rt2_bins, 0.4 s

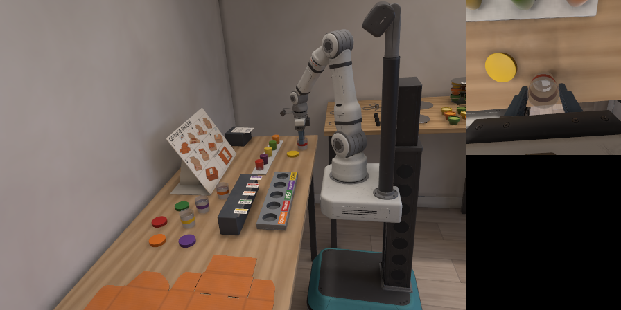R 289 -234 51, 0 0 -100, 2 -100 0, 53. Base. Camera 47 1439 730, 32 -86 -39, -95 -29 -13

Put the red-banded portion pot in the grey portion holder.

0 128 130 177 128 128 128 141 128 128 128
